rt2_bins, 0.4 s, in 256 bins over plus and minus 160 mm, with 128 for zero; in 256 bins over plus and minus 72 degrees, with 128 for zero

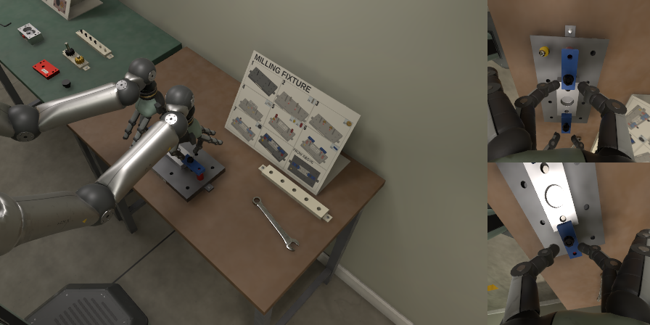R 632 -93 118, 0 0 -100, 97 -23 0, 29, tips 0 -24 145, 23 101 131, 0 22 147, -23 101 131. L 631 68 115, 0 -1 -100, 100 -2 0, 28, tips 0 24 145, 23 -102 129, 0 -22 146, -23 -102 129. Base. Camera 182 -778 1158, 42 42 -81, 70 -71 0

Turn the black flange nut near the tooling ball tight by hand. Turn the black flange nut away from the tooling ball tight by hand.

0 128 128 116 128 128 128 217 128 131 128 128 127 129 128 124 127 128 126 129 127 127 117 128 128 128 214 128 126 128 128 129 129 128 131 128 128 129 129 128 128 128
